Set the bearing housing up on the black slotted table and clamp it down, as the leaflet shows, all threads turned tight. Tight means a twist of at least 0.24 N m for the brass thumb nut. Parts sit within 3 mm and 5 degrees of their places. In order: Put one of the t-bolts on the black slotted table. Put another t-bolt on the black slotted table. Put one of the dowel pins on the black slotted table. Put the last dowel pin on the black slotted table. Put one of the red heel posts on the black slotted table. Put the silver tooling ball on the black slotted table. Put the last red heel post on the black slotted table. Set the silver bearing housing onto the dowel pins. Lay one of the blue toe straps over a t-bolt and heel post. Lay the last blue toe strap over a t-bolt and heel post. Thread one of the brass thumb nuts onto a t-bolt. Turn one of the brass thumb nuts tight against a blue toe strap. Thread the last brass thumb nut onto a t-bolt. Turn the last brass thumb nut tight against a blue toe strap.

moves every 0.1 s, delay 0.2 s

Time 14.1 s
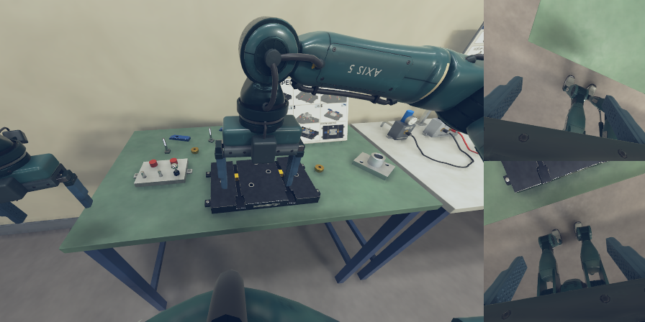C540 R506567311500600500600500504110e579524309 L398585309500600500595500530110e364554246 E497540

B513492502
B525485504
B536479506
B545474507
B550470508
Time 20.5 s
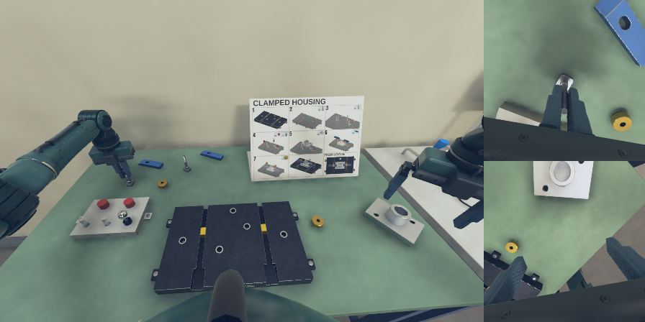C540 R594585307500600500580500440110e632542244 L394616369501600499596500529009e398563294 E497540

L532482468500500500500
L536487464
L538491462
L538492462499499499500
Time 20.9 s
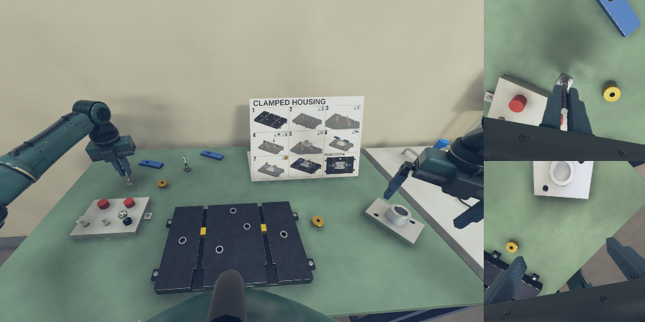C540 R594585307500600500580500440110e632542244 L403607360500600500596500529009e389563287 E497540

L538493462e491504487
L538495462e490495490
L539496462e492494493
L539496462e494493496
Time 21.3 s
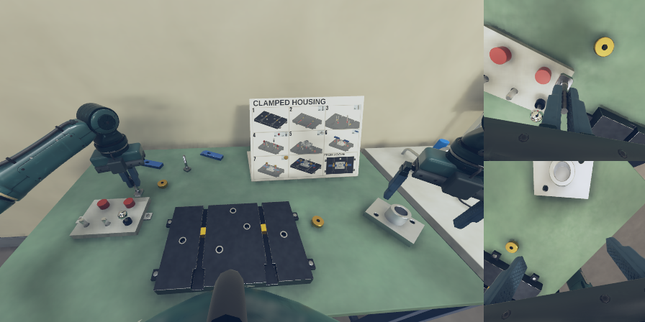C540 R594585307500600500580500440110e632542244 L421603342500600500595500530009e382566279 E497540

L538496462e499497500
L538496462e500494503
L539497461e504495507
L539497462e507497510
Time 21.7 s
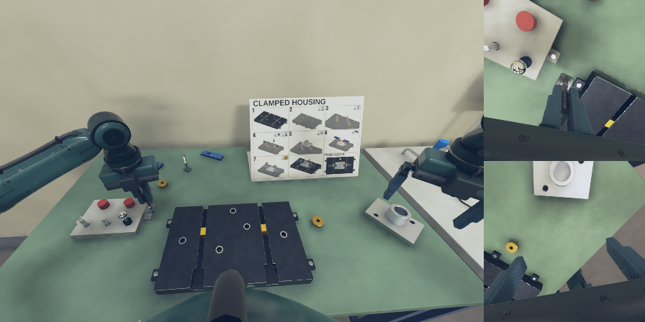C540 R594585307500600500580500440110e632542244 L437602325500600500595500530009e381563278 E497540

L539498462e510495514
L539499462500499499500e515494518
L539501462e519494521
L538503463e524498523
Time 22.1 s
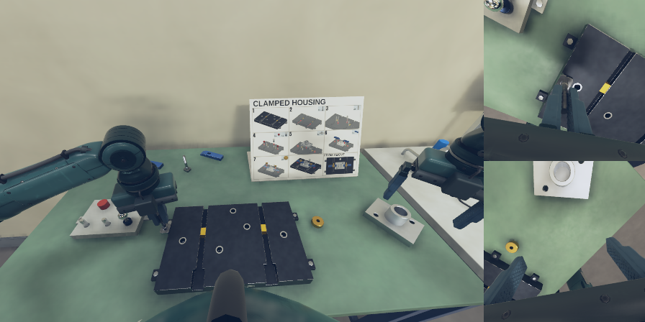C540 R594585307500600500580500440110e632542244 L451601311500600500595500530009e383562282 E497540

L535506465
L531510469e527507519
L522514478e519500514
L512514489e510499507
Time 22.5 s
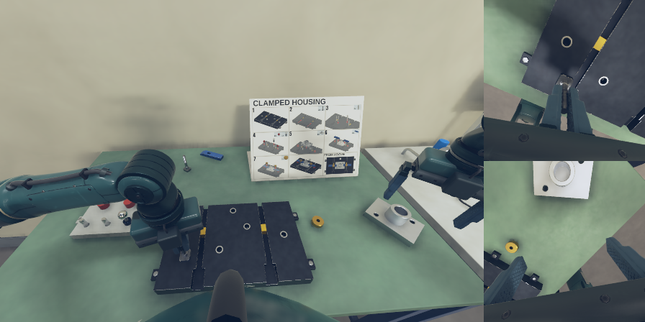C540 R594585307500600500580500440110e632542244 L467602295500600500595500531009e393562291 E497540

L504509496
hold
hold
L500500500
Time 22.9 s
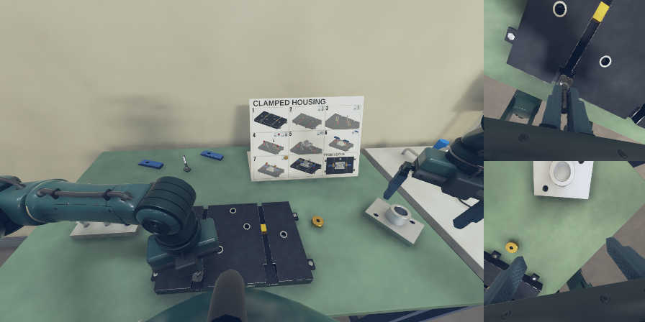C540 R594585307500600500580500440110e632542244 L473608288501600500595499531009e398563295 E497540

hold
L499501500499500500500
L498503499
L499504499
L500505500500500501500
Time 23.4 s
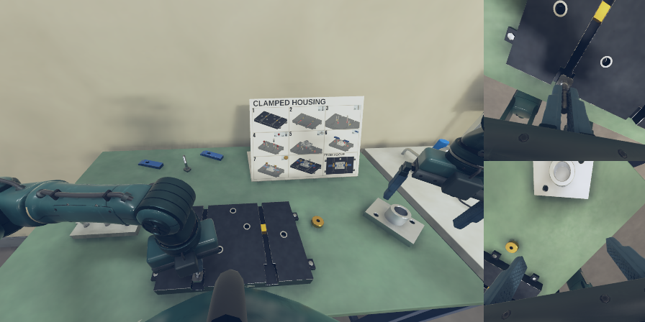C540 R594585307500600500580500440110e632542244 L473608288501600499595500531009e398563295 E497540

L500505500
L500505500
L500505500
L500505500
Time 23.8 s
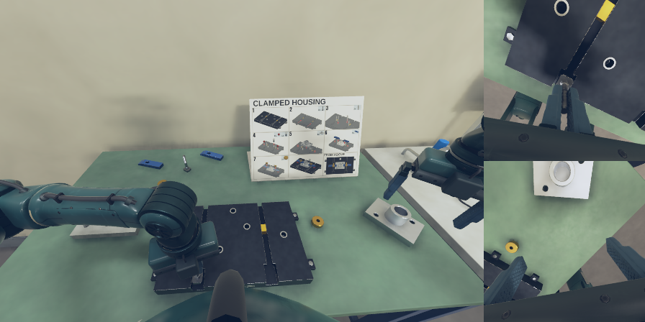C540 R594585307500600500580500440110e632542244 L472610288500600499595501531009e398564294 E497540

L500505500
L500505500
L500505500
L500505500
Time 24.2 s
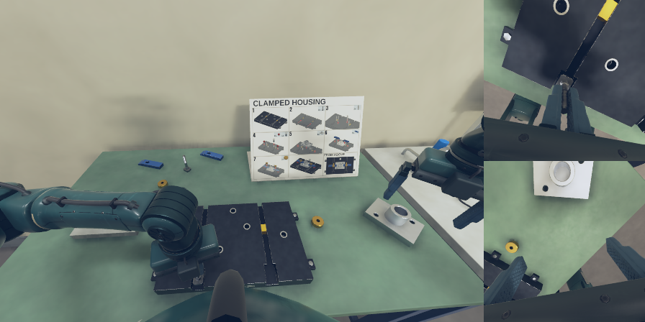C540 R594585307500600500580500440110e632542244 L472613288500600499595500531009e398565294 E497540

L500505500
L500505500
L500506500
L500500500
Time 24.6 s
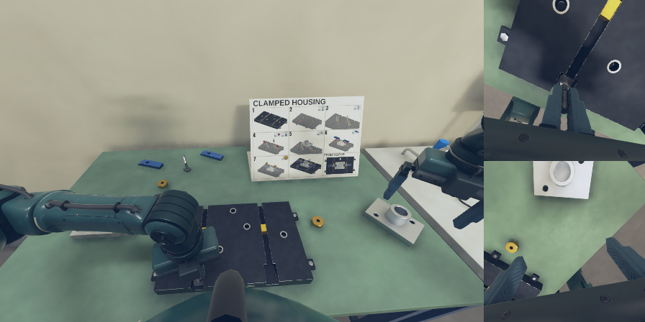C540 R594585307500600500580500440110e632542244 L472615288500600499595501531009e398566293 E497540

hold
L500500500
hold
hold
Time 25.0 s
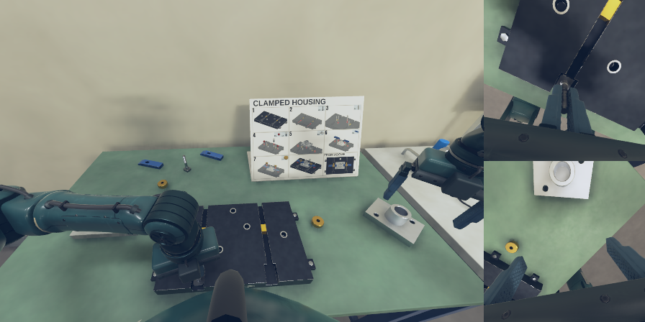C540 R594585307500600500580500440110e632542244 L472615288500600499595500531009e398566293 E497540

hold
L499500503
L499500506
L499500510
L500500513
L499500515
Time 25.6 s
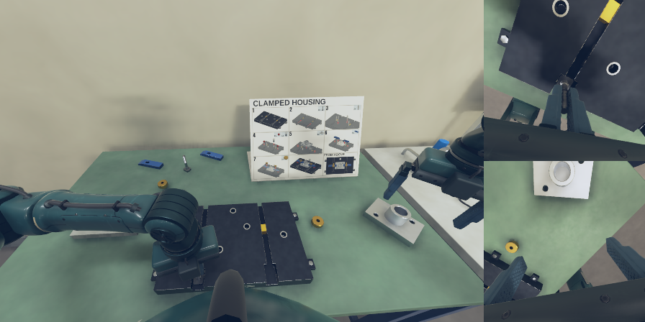C540 R594585307500600500580500440110e632542244 L472615289500600499595501531009e398566293 E497540

L499500517
L499500519
L499501521
L498501522
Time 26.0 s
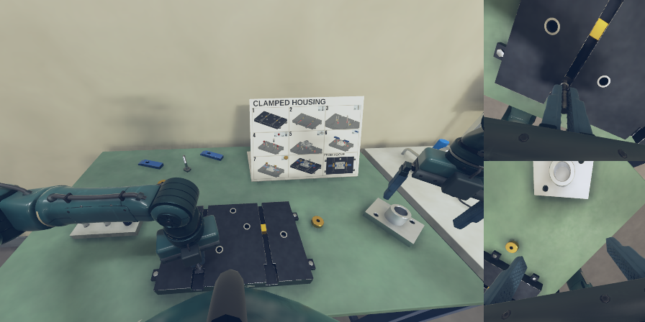C540 R594585307500600500580500440110e632542244 L472615296500600499595500531009e397565293 E497540

L498501521
L499501519
L499501516
L499501512
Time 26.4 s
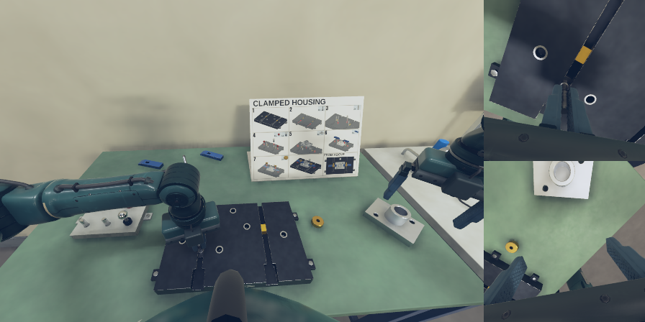C540 R594585307500600500580500440110e632542244 L471615305500600499595500531009e397564294 E497540

L499501508
L500501506
L500501504
L500501502
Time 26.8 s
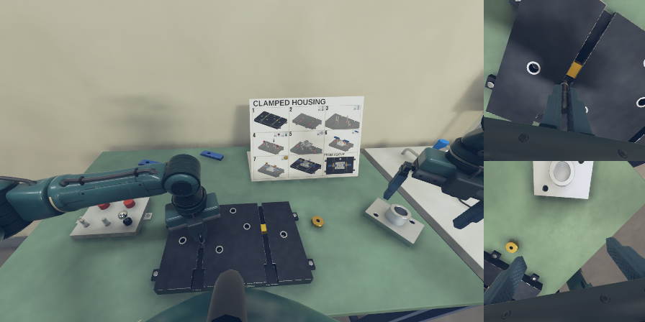C540 R594585307500600500580500440110e632542244 L471614310500600499595500531009e398564294 E497540

hold
hold
L500501500500499500515
hold
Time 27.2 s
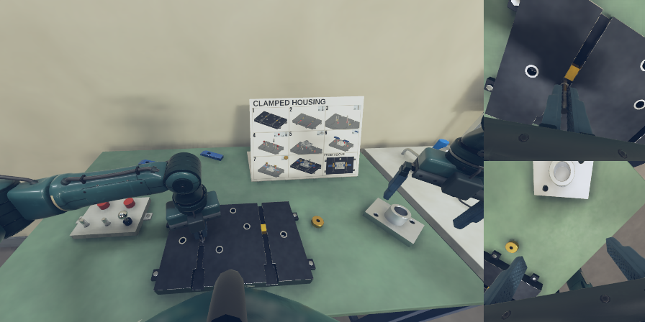C540 R594585307500600500580500440110e632542244 L471614311500600499595500531009e398563294 E497540

hold
hold
L500499500
L500492500
L500483501
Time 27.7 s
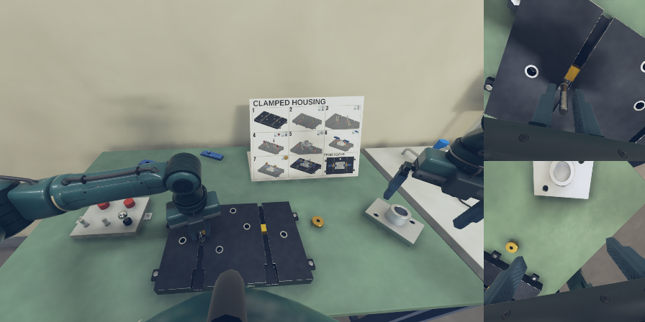C540 R594585307500600500580500440110e632542244 L471615311500600499595500532024e398564294 E497540

L498473504
L496467510500501500500e498480504
L490474526502503501500
L484486541505505502500
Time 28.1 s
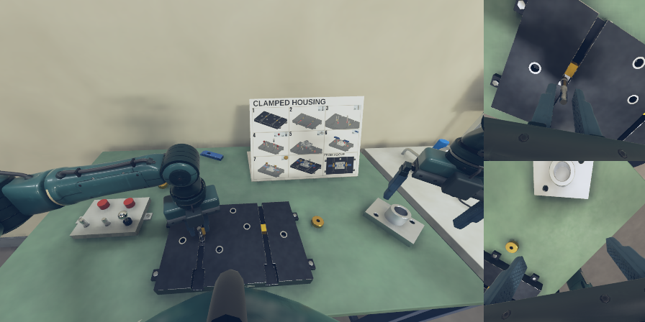C540 R594585307500600500580500440110e632542244 L471608312500600499595500532024e398561295 E497540

L481494548506507501500
L481497549506507501500
L481499550506507502500
L481501550506507502512
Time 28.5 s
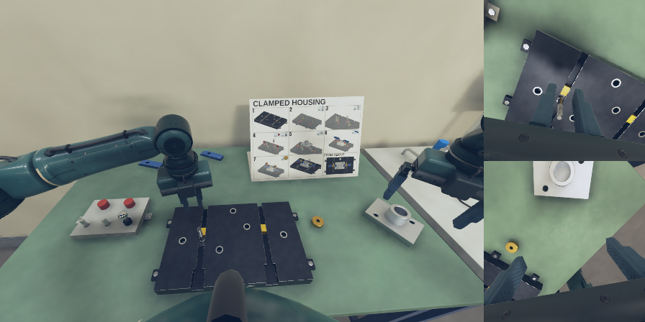C540 R594585307500600500580500440110e632542244 L465600327499600505597500525024e397555296 E497540

L481502550507507501500
L481501549507507501500e505496504
L482501550507507501500e508495506
L482502550507506501500e510496507
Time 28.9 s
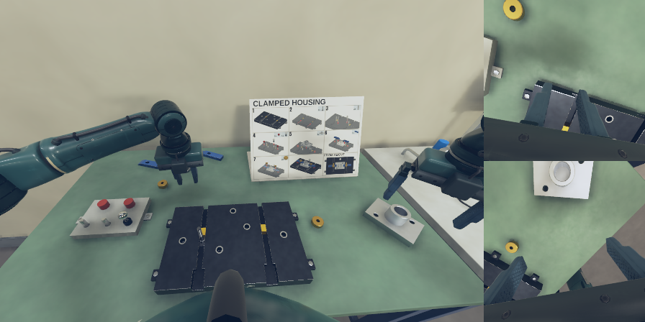C540 R594585307500600500580500440110e632542244 L456600351498599514599500514036e399553297 E497540

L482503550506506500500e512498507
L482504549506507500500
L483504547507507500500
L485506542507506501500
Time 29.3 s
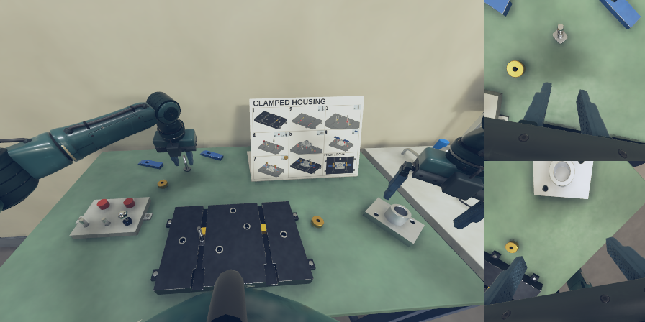C540 R594585307500600500580500440110e632542244 L449601369499598522600500506036e402551300 E497540

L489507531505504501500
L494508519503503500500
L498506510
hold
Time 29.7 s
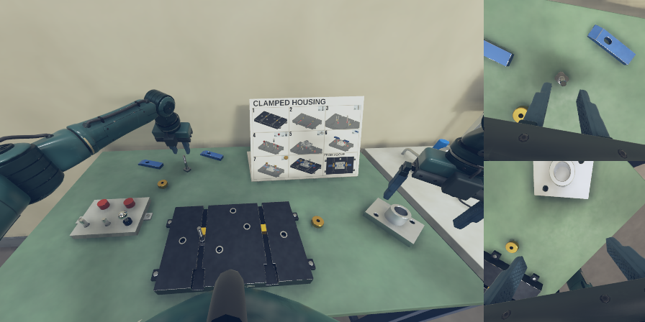C540 R594585307500600500580500440110e632542244 L443603387501596529600500497036e410552303 E497540

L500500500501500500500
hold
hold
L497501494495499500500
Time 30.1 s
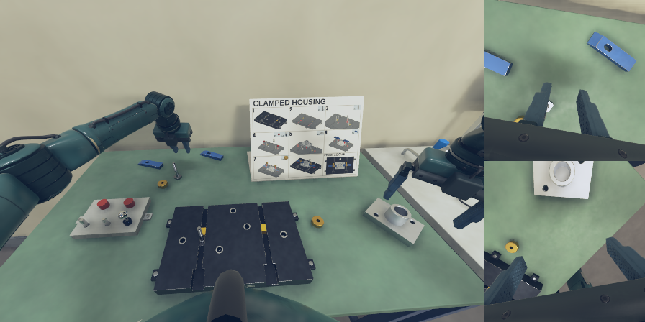C540 R594585307500600500580500440110e632542244 L442604389502595531600500496036e411553304 E497540

L493500486490497500500
L490499479485495500500
L488499475482494500500
L490501479484496500500
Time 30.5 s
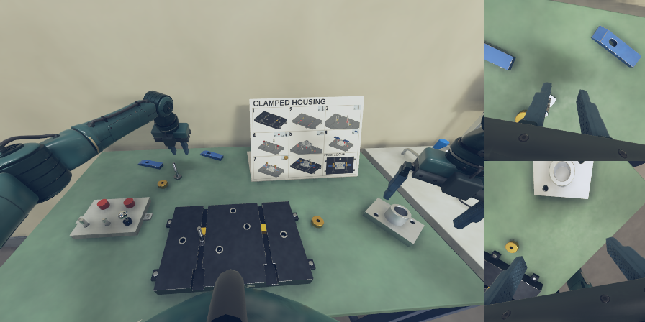C540 R594585307500600500580500440110e632542244 L441604386501597524600499497036e412553304 E497540

L493502485488497500500
L496502492493498500500
hold
hold
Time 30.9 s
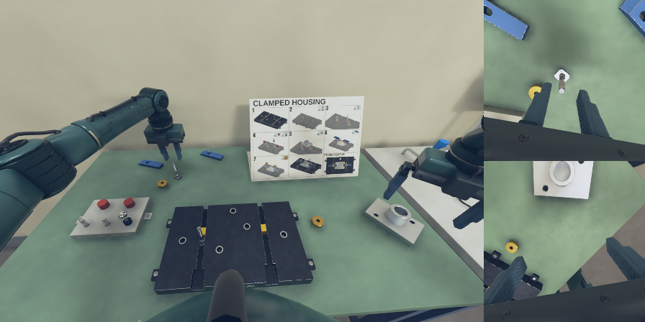C540 R594585307500600500580500440110e632542244 L436605378500600502600500504036e414552305 E497540

hold
L500508501
L501516501
L500523500
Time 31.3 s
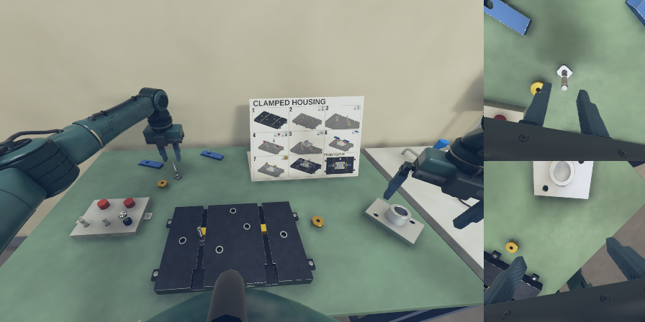C540 R594585307500600500580500440110e632542244 L436605377500600500600500505036e415551305 E497540

L500525500
L500521500
L500514500
L500507500
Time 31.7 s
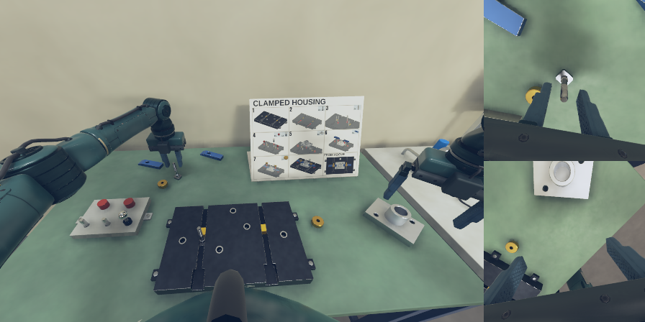C540 R594585307500600500580500440110e632542244 L436613377500600500600500505036e416556305 E497540

hold
hold
L500500500501500500464
hold
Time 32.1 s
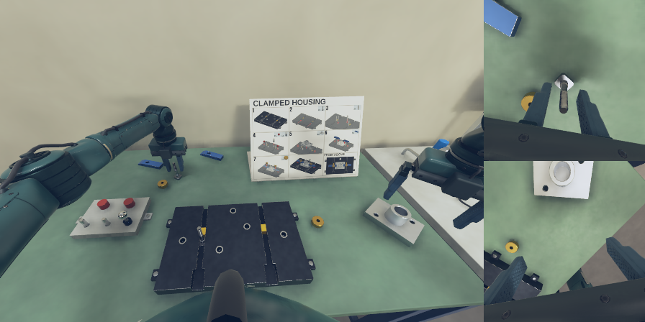C540 R594585307500600500580500440110e632542244 L436617377500600500600500505036e417557305 E497540

hold
hold
hold
hold
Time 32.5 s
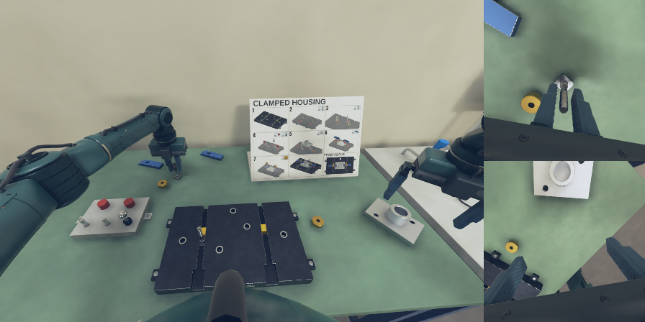C540 R594585307500600500580500440110e632542244 L436617377500600501600500505012e416558305 E497540

hold
hold
L501491499e497492501
L504482496500501500500
L514476485500505500500
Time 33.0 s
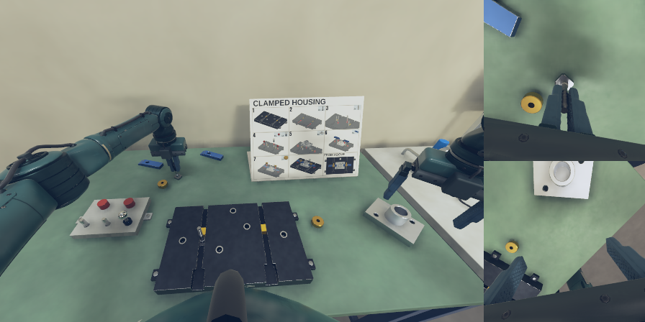C540 R594585307500600500580500440110e632542244 L436617377500600501600500505009e416557305 E497540

L525478473499509500500
L532483466499512500500
L535489462499514500500
L537493460499514500500
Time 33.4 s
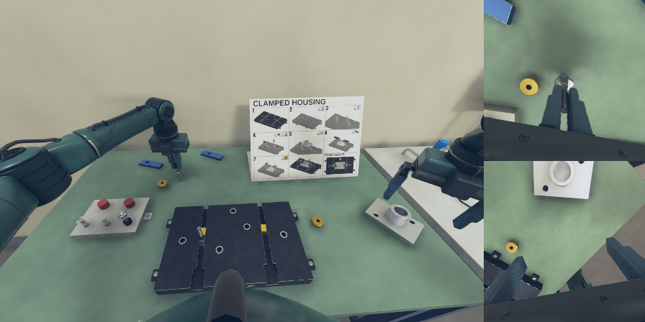C540 R594585307500600500580500440110e632542244 L444608369500600501600500496009e408554302 E497540

L537495460499514499500e494501497
L537496460499514499500e498501499
L538497460500514499500e502501501
L538498459500514500500e506501503
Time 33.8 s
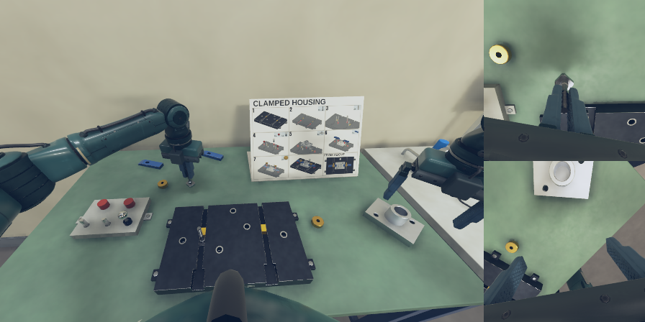C540 R594585307500600500580500440110e632542244 L457605355500600501597501478009e405555300 E497540

L537499459499513500500
L538499460499513500500
L537499460499514499500
L537500460499514499500
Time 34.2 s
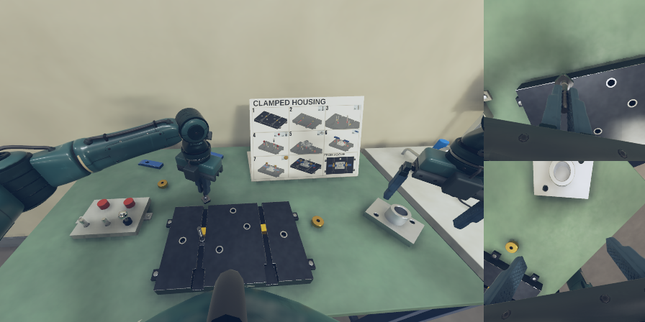C540 R594585307500600500580500440110e632542244 L473604337500600501591501458009e407555301 E497540

L537500460500514500500
L537500460500514500500
L537500460499513500500
L536500460499513500500e533500508
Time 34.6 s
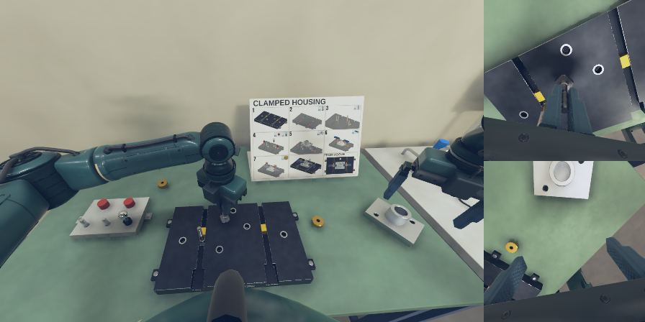C540 R594585307500600500580500440110e632542244 L488604320500600500581500441009e415557304 E497540

L536501461500514499500
L535502462500513499500
L532503465500512500500
L524504474500509500500
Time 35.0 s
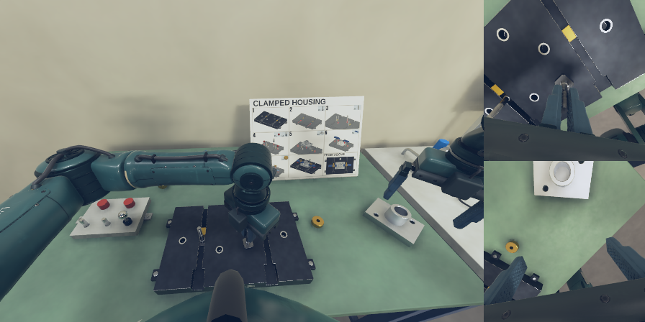C540 R594585307500600500580500440110e632542244 L504605303500600500567500426009e429558307 E497540

L515506483499506500500
L507504492499503499500
hold
hold
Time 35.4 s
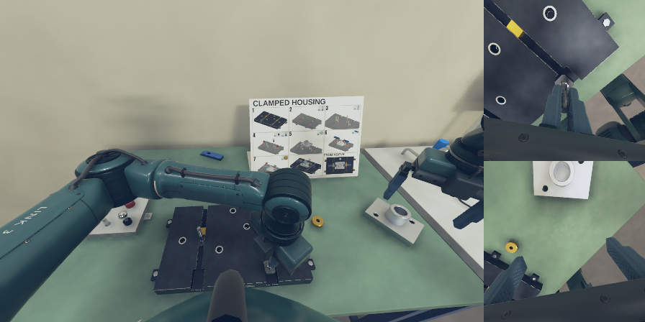C540 R594585307500600500580500440110e632542244 L514607291500600500556500417008e442560308 E497540

hold
L500502500
L501505500501500501500
L501506501
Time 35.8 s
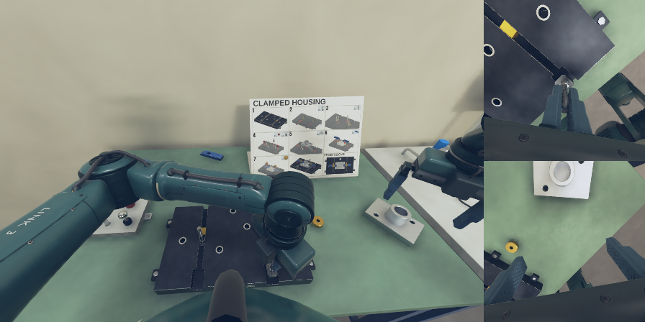C540 R594585307500600500580500440110e632542244 L515607290501600500555499417008e442560308 E497540

L501505500
L500505500
L500505500
L500505500
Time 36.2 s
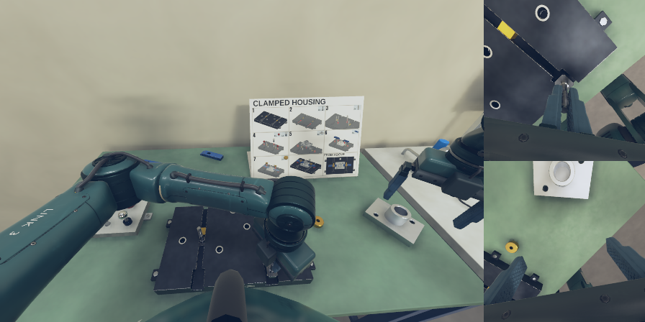C540 R594585307500600500580500440110e632542244 L515609291500600501555501417008e443561308 E497540

L500505500
L500506500
L500506500
L500505500
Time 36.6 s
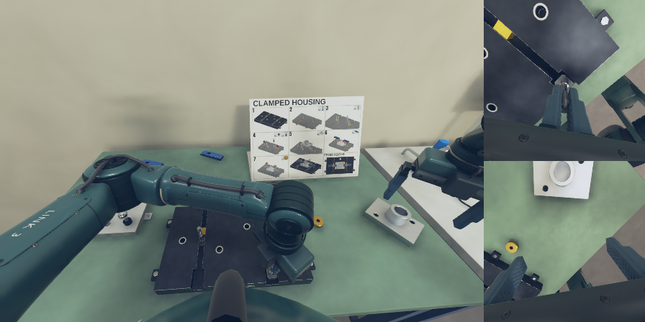C540 R594585307500600500580500440110e632542244 L515612291500600501555501417008e442563307 E497540

L500504500
L500505500
L500505500
L500500500
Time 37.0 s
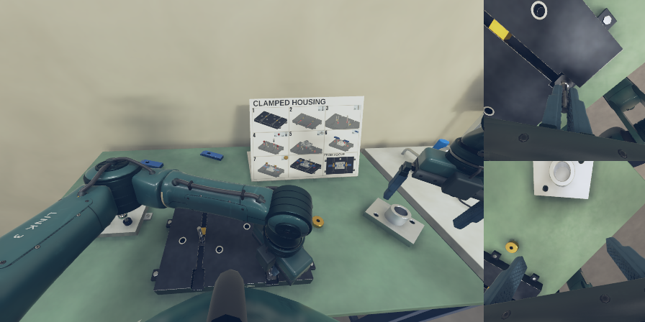C540 R594585307500600500580500440110e632542244 L515614290500600501555501417008e442564307 E497540

hold
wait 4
L499500503
L499500507
L499500511
